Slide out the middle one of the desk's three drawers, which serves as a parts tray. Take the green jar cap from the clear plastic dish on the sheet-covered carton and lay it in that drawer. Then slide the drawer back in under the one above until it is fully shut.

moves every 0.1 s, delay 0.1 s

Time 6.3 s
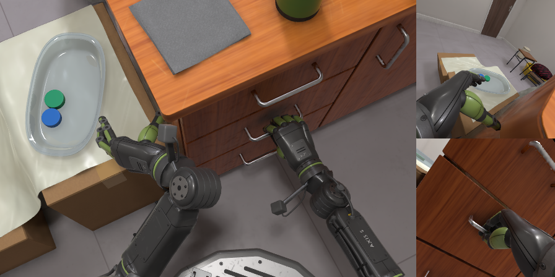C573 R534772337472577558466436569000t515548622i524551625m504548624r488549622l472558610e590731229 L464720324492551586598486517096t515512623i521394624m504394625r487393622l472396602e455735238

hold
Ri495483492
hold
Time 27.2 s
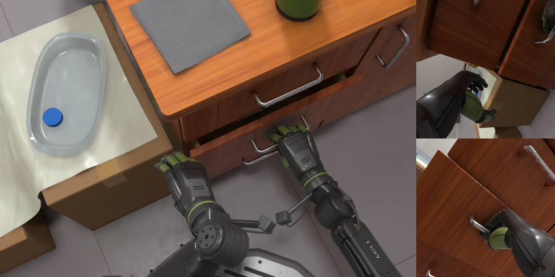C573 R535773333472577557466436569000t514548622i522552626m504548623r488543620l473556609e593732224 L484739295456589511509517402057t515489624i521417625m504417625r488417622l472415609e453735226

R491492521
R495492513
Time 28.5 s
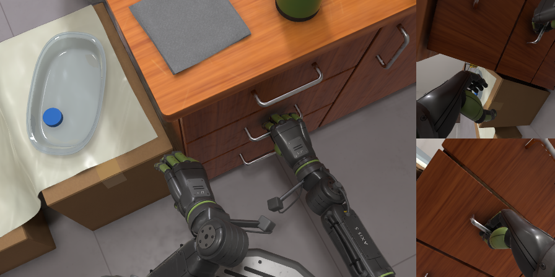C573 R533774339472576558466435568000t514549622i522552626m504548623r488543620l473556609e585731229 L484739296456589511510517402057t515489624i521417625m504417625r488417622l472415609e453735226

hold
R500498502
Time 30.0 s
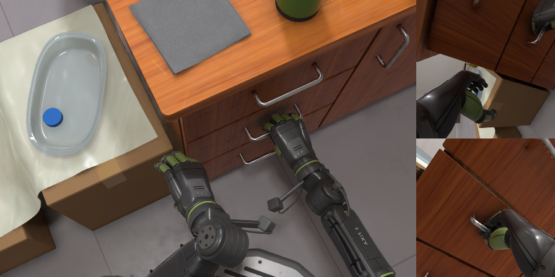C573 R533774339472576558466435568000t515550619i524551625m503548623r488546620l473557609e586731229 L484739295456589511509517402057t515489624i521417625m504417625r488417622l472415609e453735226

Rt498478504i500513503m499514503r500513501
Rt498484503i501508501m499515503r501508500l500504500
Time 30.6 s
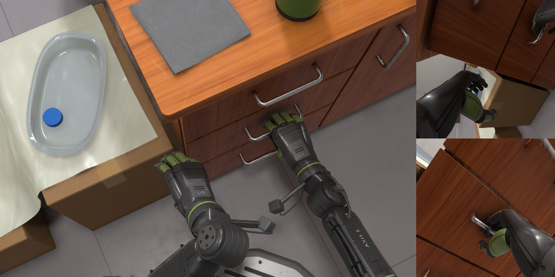C573 R534775338472577558467436569015t513529623i523562626m504556622r488562621l472564609e586732228 L484739295456589511509517402057t515489624i521417625m504417625r488417622l472415609e453735226

R500486501i498512499m503525504r500511500
R502477495i498509499m503526504r500511500
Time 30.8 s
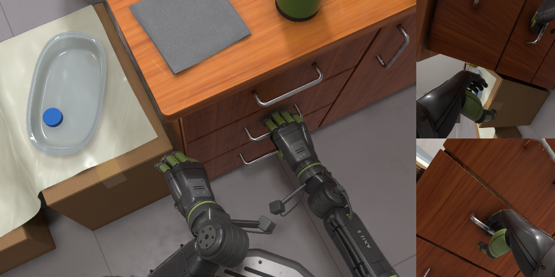C573 R534774337473577558467436569025t514524624i521568624m505560622r488567621l472571609e587732228 L484739295456589511509517402057t515489624i521417625m504417625r488417622l472415609e453735226

R506472487t501500500m502525504
R511472476i500499501m503521503r500500501
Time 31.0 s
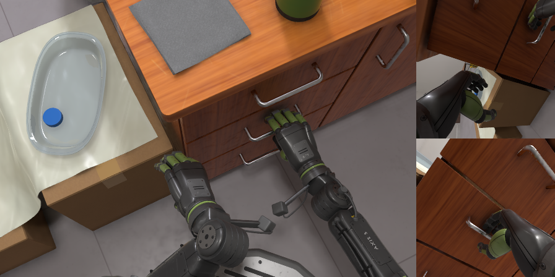C573 R535768335472576558467435568035t514523624i520574624m506572624r488574621l472572609e592731228 L484739295456589511510517402057t515489624i521417625m504417625r488417622l472415609e453735226

R516476468i501495502m500509501r500496501
R518482464m497489500r500495500
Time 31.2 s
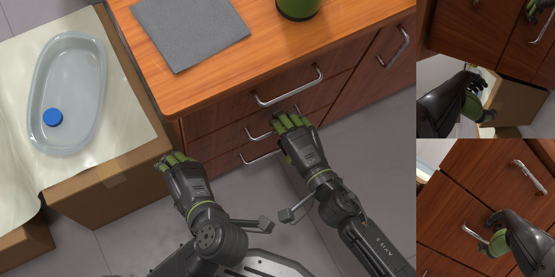C573 R538763329472576558466435568042t515524624i520574625m508587626r488574622l472572609e601729226 L484739296456589511510517402057t515489624i521417625m504417625r488417622l472415609e453735226

R516488467i501496500m496484499
R511493476m498484499
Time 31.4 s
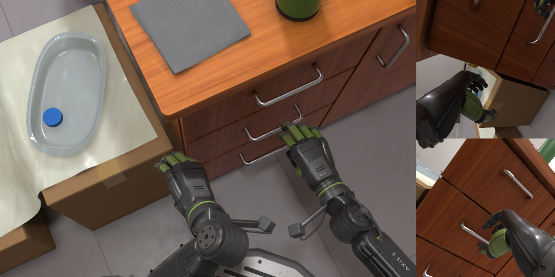C573 R542759321472576558466436569037t515524624i520571626m505581627r488571622l472572609e609727220 L484739295456589511509517402057t515489624i521417625m504417625r488417622l472415609e453735226

R507495486r500499500
R503498494
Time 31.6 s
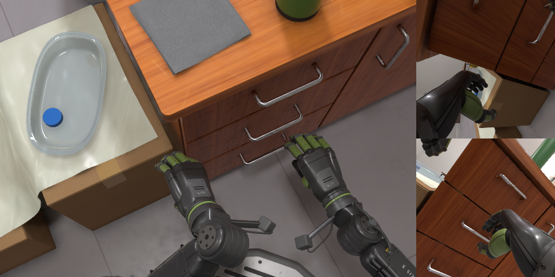C573 R544758317472576558466435569031t515524624i521569625m504571626r488570621l472572609e613727215 L484739295456589511509517402057t515489624i521417625m504417625r488417622l472415609e453735226

hold
hold
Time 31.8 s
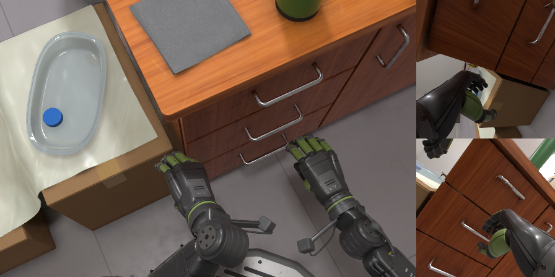C573 R544757316472576558466436569030t515524624i521569625m504569625r488570621l472572609e615726214 L484739295456589511509517402057t515489624i521417625m504417625r488417622l472415609e453735226

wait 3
R501501501
R501502501
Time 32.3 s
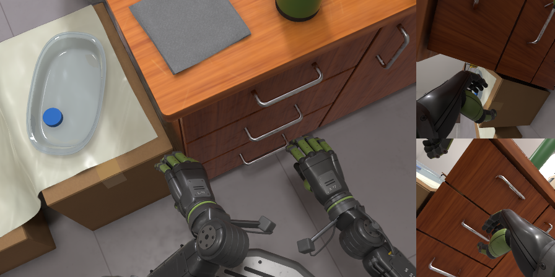C573 R544758316472576558466436569030t515524624i521569625m504569625r488570621l472572609e615726214 L484739295456589511509517402057t515489624i521417625m504417625r488417622l472415609e453735226

hold
hold
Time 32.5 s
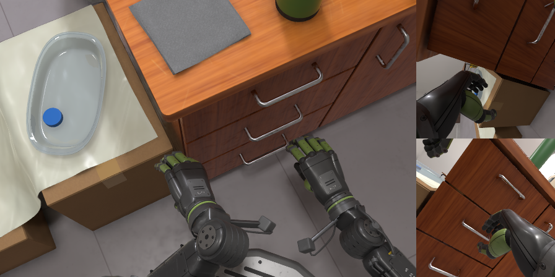C573 R545758316472576558466436569030t515524624i521569625m504569625r488570621l472572609e614726214 L484739295456589511509517402057t515489624i521417625m504417625r488417622l472415609e453735226

hold
hold
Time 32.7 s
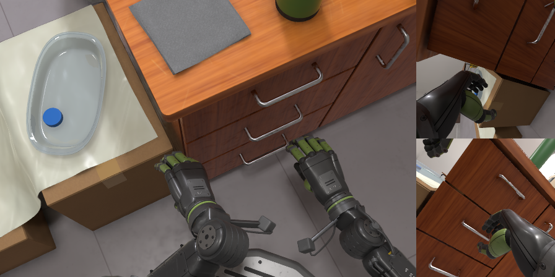C573 R545758316472576558466436569030t515524624i521569625m504569625r488570621l472572609e614726214 L484739295456589511509517402057t515489624i521417625m504417625r488417622l472415609e453735226

hold
hold
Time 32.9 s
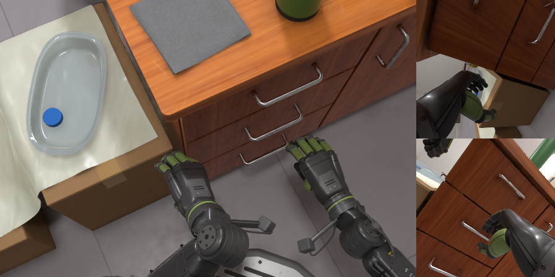C573 R545758316472576558466436569030t515524624i521569625m504569625r488570621l472572609e614726214 L484739295456589511509517402057t515489624i521417625m504417625r488417622l472415609e453735226

hold
hold
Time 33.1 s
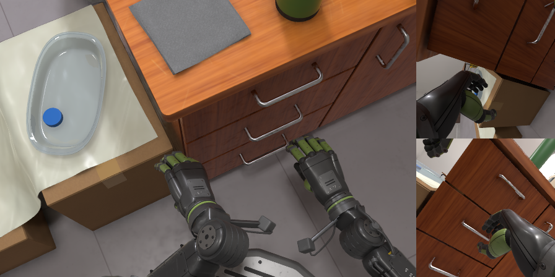C573 R545758316472576558466436569030t515524624i521569625m504569625r488570621l472572609e614726214 L484739295456589511509517402057t515489624i521417625m504417625r488417622l472415609e453735226

hold
hold
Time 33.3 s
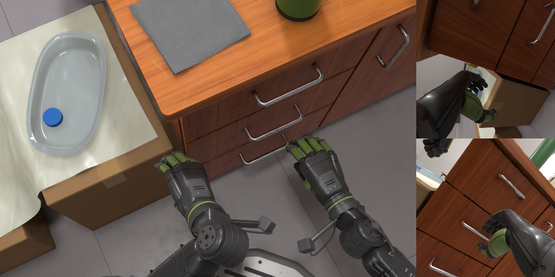C573 R545758316472576558466436569030t515524624i521569625m504569625r488570621l472572609e614726214 L484739295456589511509517402057t515489624i521417625m504417625r488417622l472415609e453735226

done
